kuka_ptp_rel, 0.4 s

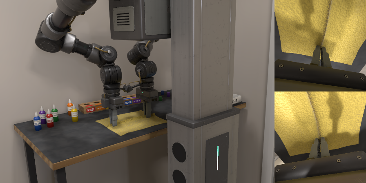R joints 70 5 -127 109 -59 -32 104, 302 -92 13, 0 0 -100, 100 -3 0, 5. L joints 66 7 -120 107 -65 -33 98, 307 84 13, 0 0 -100, -100 3 0, 5. Torso joints 830. Base. Camera -721 668 425, 80 -55 -23, -58 -82 -4

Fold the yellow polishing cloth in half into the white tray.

R: PTP_REL {A1 0.45, A2 0.05, A3 0.29, A4 0.83, A5 -0.56, A6 0.10, A7 0.74}
R: GRIP(0.4)
L: PTP_REL {A1 0.37, A2 -0.07, A3 0.18, A4 0.77, A5 -0.58, A6 0.08, A7 0.62}
L: GRIP(0.0)
